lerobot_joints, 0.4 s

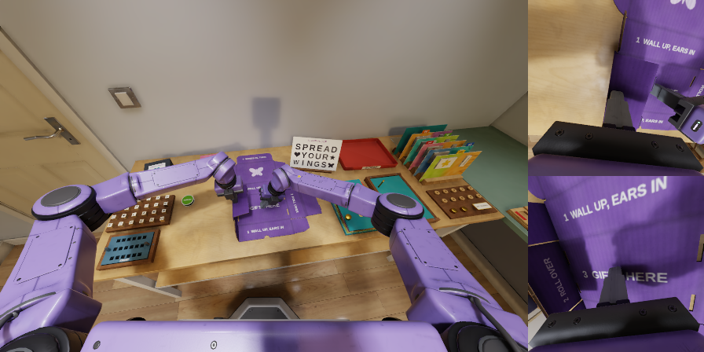R joints 70 21 86 75 71 67 24, 533 3 816, 0 38 -93, 14 -92 -38, 0. L joints 81 39 84 98 55 88 43, 512 117 895, 7 -7 -99, 14 -99 8, 0. Torso joints 789. Base. Head 0 50. Camera 124 -1 1501, 64 0 -77, 0 -100 0
{"right_j1.pos": 69.6, "right_j2.pos": 21.4, "right_j3.pos": 86.3, "right_j4.pos": 74.6, "right_j5.pos": 70.9, "right_j6.pos": 66.6, "right_j7.pos": 23.5, "right_grip.pos": 0, "left_j1.pos": 81.4, "left_j2.pos": 38.7, "left_j3.pos": 84.0, "left_j4.pos": 97.8, "left_j5.pos": 54.6, "left_j6.pos": 88.2, "left_j7.pos": 42.8, "left_grip.pos": 0, "t1.pos": 789.1, "forward.pos": 0.0, "left.pos": 0.0, "turn_left.pos": 0.0, "pan.pos": 0.0, "tilt.pos": 50.1}

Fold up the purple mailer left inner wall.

{"right_j1.pos": 72.2, "right_j2.pos": 23.2, "right_j3.pos": 86.4, "right_j4.pos": 78.2, "right_j5.pos": 70.9, "right_j6.pos": 68.8, "right_j7.pos": 25.0, "right_grip.pos": 0, "left_j1.pos": 86.2, "left_j2.pos": 40.1, "left_j3.pos": 85.5, "left_j4.pos": 100.0, "left_j5.pos": 57.5, "left_j6.pos": 92.7, "left_j7.pos": 41.0, "left_grip.pos": 0, "t1.pos": 788.6, "forward.pos": 0.0, "left.pos": 0.0, "turn_left.pos": 0.0, "pan.pos": -0.1, "tilt.pos": 50.1}
